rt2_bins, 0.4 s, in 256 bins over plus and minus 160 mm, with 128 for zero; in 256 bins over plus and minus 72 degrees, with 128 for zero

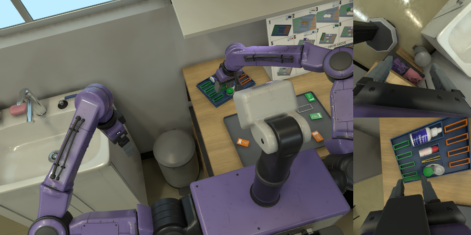R 595 -79 888, 20 17 -96, 22 -97 -13, 44. L 340 340 1082, 1 0 -100, 86 50 1, 93. Base. Camera -155 168 1827, 58 -2 -82, -23 -96 -14

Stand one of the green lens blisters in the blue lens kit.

0 176 156 113 124 102 134 145 128 128 128 128 128 128 3 128 128 128
